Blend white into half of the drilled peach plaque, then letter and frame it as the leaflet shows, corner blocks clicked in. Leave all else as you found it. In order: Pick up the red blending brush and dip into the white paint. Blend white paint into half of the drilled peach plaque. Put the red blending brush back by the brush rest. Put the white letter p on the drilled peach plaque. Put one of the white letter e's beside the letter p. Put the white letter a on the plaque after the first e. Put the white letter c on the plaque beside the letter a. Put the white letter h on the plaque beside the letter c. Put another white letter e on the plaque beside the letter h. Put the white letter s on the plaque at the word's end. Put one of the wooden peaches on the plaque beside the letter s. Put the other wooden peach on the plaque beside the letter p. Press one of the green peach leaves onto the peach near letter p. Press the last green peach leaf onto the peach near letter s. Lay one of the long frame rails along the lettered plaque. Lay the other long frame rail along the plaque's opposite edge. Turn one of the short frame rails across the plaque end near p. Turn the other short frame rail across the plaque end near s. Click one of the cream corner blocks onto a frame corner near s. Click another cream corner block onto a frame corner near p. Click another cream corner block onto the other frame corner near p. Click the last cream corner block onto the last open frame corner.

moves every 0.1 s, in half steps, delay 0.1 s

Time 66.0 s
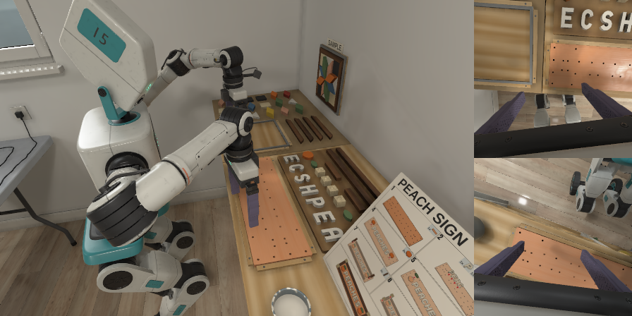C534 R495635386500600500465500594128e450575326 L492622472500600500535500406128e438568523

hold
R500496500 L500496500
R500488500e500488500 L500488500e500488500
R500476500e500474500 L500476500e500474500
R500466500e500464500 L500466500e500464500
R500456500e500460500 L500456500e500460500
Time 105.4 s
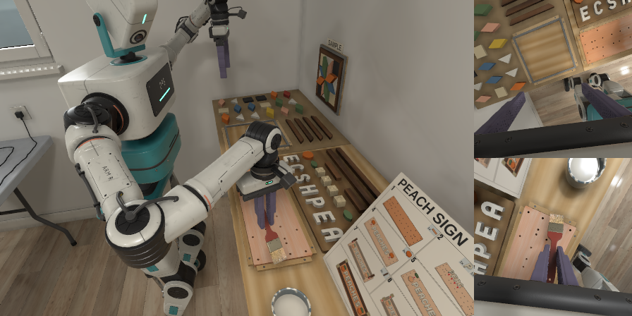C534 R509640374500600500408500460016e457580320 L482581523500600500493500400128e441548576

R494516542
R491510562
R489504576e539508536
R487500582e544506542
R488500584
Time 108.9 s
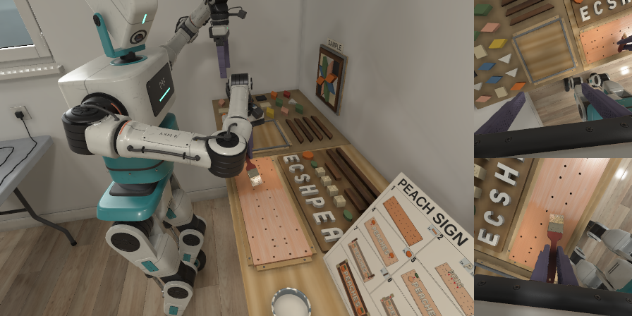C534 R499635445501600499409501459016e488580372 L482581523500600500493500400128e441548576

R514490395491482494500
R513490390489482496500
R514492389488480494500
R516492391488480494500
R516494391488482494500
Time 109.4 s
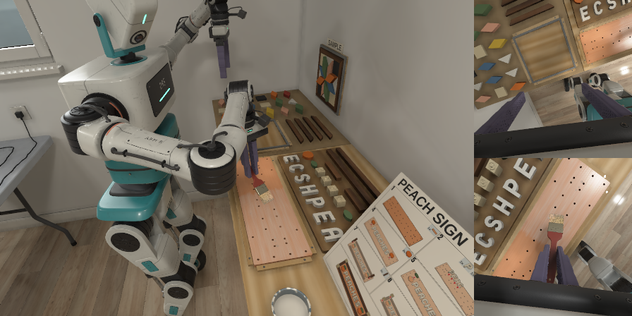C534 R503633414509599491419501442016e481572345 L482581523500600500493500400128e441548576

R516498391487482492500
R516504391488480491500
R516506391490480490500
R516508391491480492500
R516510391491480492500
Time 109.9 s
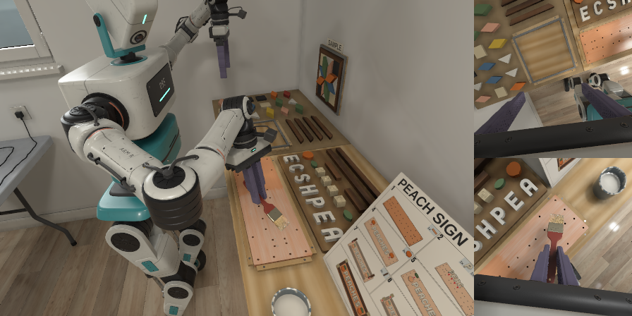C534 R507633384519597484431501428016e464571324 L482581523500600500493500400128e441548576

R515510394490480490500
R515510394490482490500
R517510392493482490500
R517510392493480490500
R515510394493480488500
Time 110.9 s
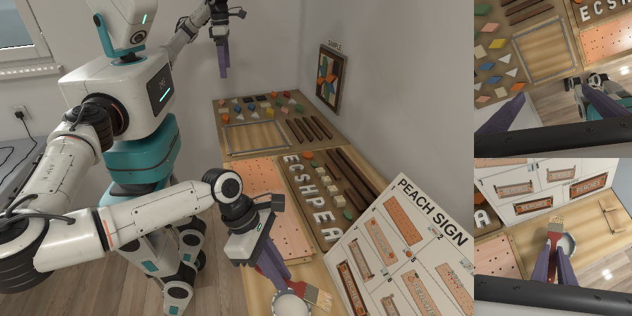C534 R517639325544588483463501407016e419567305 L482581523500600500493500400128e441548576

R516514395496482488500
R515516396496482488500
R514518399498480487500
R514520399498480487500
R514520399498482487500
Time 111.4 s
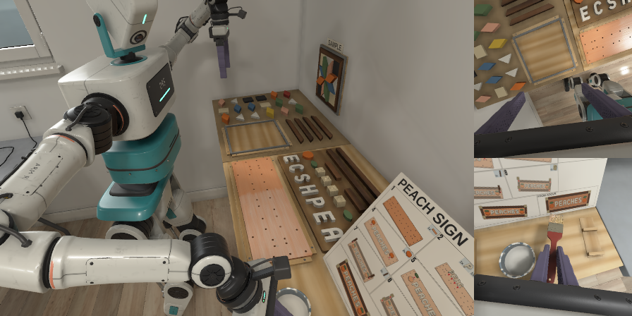C534 R521643297556582490481502402016e411566305 L482581523500600500493500400128e441548576

R516520401496482488500
R516518405496482488500
R512520413496482488500
R509524436496488491500
R508530464498494494500
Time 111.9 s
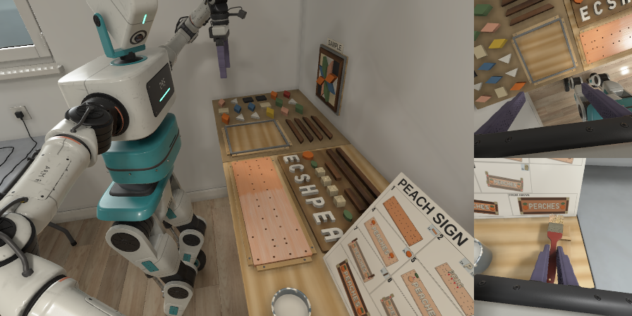C534 R525648274565576498496501400016e418569305 L482581523500600500493500400128e441548576

R505532486499496498500e524512505
R500530497e515508504
R500524500e510506503
R498520501
hold
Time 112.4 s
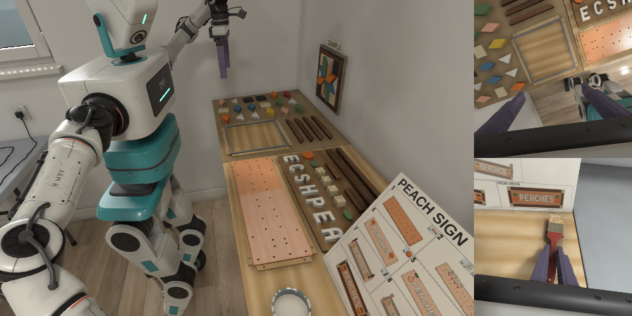C534 R525657269567575500499500400016e424573306 L482581523500600500493500400128e441548576

R500502500
hold
hold
R500500500500500500520
hold
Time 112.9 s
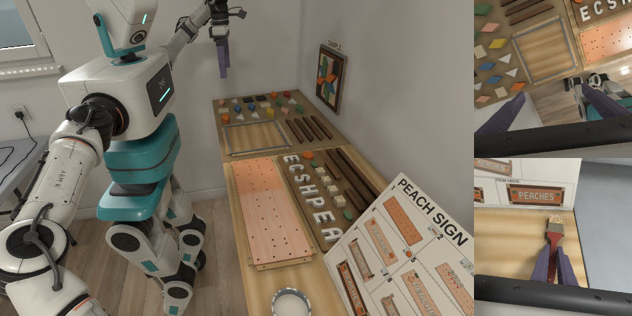C534 R525658269567575500499500400016e424574306 L482581523500600500493500400128e441548576

hold
hold
hold
hold
R500486500
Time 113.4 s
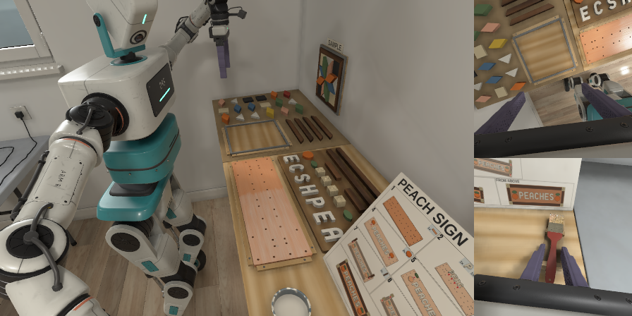C534 R525658269567575500499500400036e424574306 L482581523500600500493500400128e441548576

R500468503
R499456516500494503500
R498450534499486508500
R496456565498472517500
R494468595496458525500
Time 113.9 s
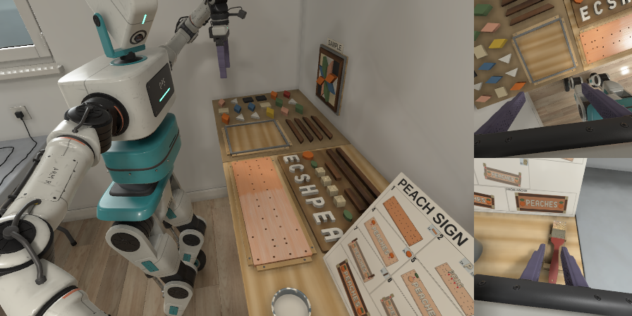C534 R525649272564577503504500400036e421570305 L482581523500600500493500400128e441548576

R490478607494452529500
R488486611492450529500
R488496611490450527500
R488500611489450528519
R487504610485448526500
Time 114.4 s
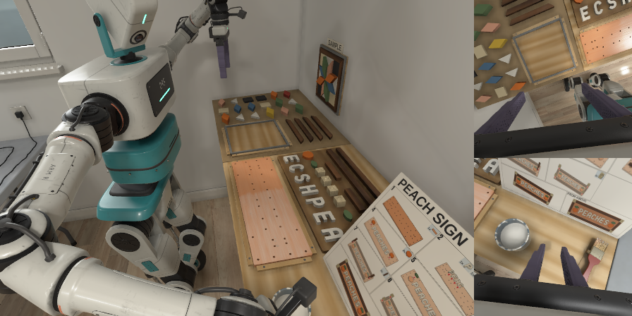C534 R522643300539590519546499411036e425568305 L482581523500600500493500400128e441548576

R489504606481450524530e553490510
R490504603480452523500e556490515
R492504599479452518500
R491510594479452516500
R492508586479456516500
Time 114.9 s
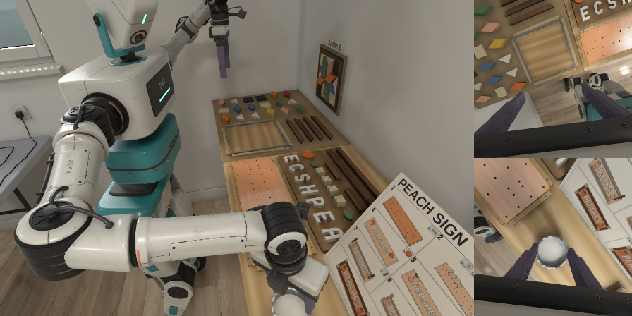C534 R519644331508599510584499445066e442567310 L482581523500600500493500400128e441548576

R495506564484468512500
R498504541490480507500
R497502520495490504500
hold
hold
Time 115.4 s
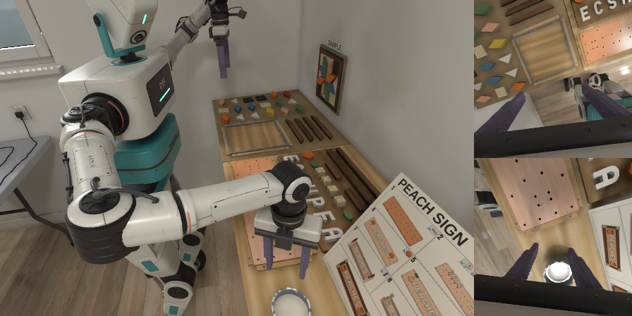C534 R518646344500600499594500465066e450567314 L482581523500600500493500400128e441548576

hold
B500500504
B500500514
B500500528
R502500503 L500500503 B500500543
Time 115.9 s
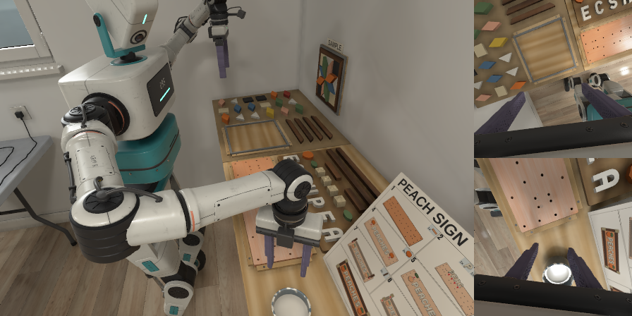C534 R521646347500600500595500468066e455567316 L480581525500600500496500400128e435548577

B500500555
L498500501 B500500564
B500500569
R501500502 B500500571
B500500570
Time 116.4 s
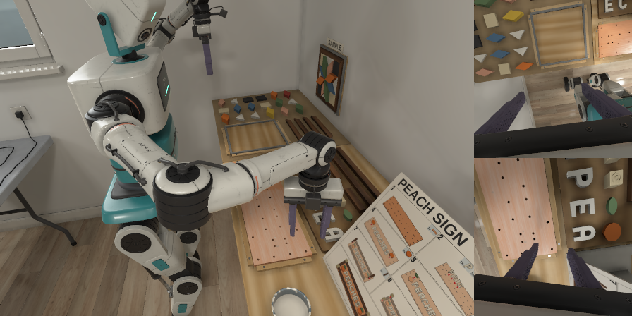C534 R540646376499600500600501490066e485567333 L459581541500600500519500402128e402548581

R500500500 B500500566
B500500558
B500500547
R499500498 B500500534
B500500520
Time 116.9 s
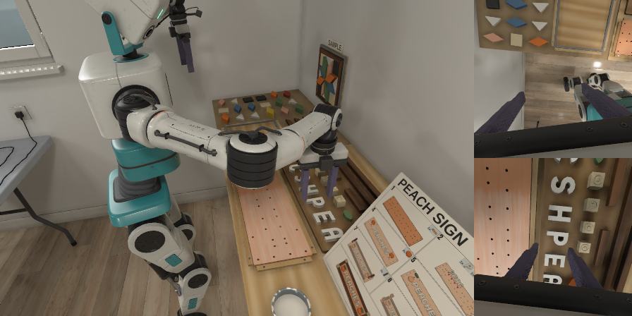C534 R551646406499600499599501511066e503567349 L438581550500600500539500408128e377548578

R500500497 L502500499
R500500497
R500500497
hold
hold
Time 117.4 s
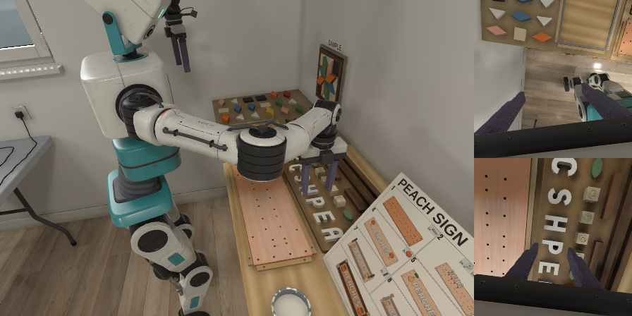C534 R552646410500600500599500514066e506567352 L434581551500600500542500409128e373548577

R500512500
R499528498
R497540500
R497542500
R499540498
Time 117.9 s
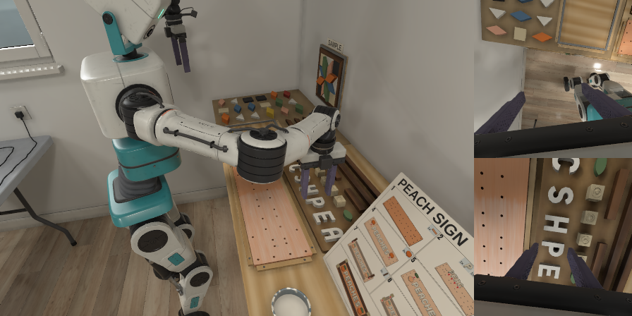C534 R551651410499600500599501514066e506569352 L434581551500600500542500409128e373548577

R500532500
R500518500
hold
hold
R500500500502500499477
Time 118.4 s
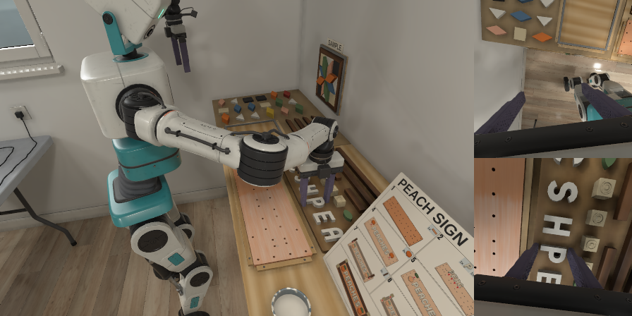C534 R551658410500600500599501514066e507572353 L434581551500600500542500409128e373548577

hold
hold
hold
hold
hold
